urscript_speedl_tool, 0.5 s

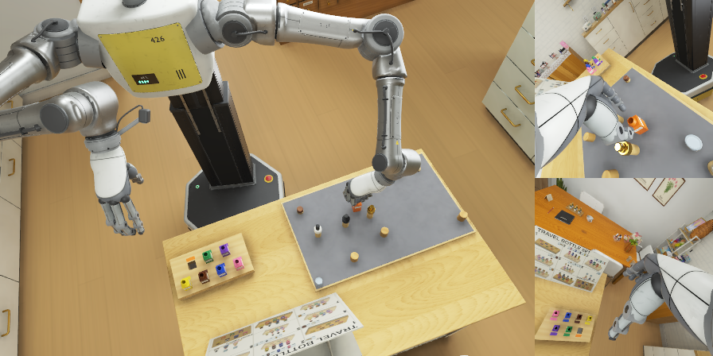R -375 706 370, 0 100 0, 5 0 -100, 104, tips 9 -10 133, 25 112 135, 7 113 135, -11 113 131. L 148 1157 579, 0 100 0, 99 0 15, 21, tips 14 -24 134, 16 -77 136, 7 -47 80, -11 -43 71. Base. Camera 1253, -11 86 50, 99 13 0

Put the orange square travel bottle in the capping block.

speedl(in_tool([0.000, 0.001, 0.000, 0.00, 0.00, 0.00]), a=5) # right
rq_move(0) # right
set_thumb([0.000, 0.000, 0.000]) # right
set_index([0.000, 0.000, 0.000]) # right
set_middle([0.000, 0.000, 0.000]) # right
set_ring([0.000, 0.000, 0.000]) # right
speedl(in_tool([-0.001, 0.000, 0.063, 0.00, 0.00, 0.01]), a=5) # left
rq_move(203) # left
set_thumb([0.000, 0.000, 0.000]) # left
set_index([0.000, 0.000, 0.000]) # left
set_middle([0.000, 0.000, 0.000]) # left
set_ring([0.000, 0.000, 0.000]) # left
set_base([0.000, 0.000, 0.000])
